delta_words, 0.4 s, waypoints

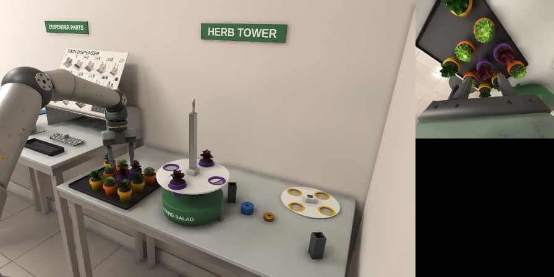R -297 459 947, 8 98 -19, 92 0 38, 59. Base. Camera 560, 1 35 94, 100 -2 0

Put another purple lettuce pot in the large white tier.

R right 1 down 49 near 2 ccw 1 B500500500
